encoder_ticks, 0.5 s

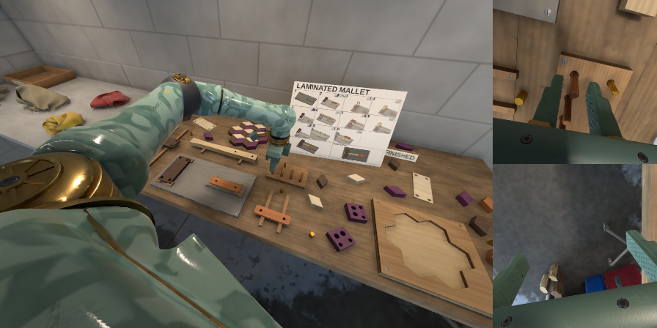R joints 109 85 -112 118 -123 98 -107, 368 -415 145, 0 0 -100, 93 36 0, 110. L joints 92 42 -108 80 114 -83 -8, 537 286 60, -1 1 -100, 94 34 0, 27. Torso joints 356. Base. Camera 120 54 553, 52 46 -72, 67 -75 0
3288,3010,775,3394,650,3162,831,110,3097,2521,820,2953,3349,1104,1960,27,356,0,0,2048

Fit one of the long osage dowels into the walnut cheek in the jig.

3288,3010,775,3394,650,3162,831,110,3092,2518,820,2950,3344,1109,1959,0,356,0,0,2048
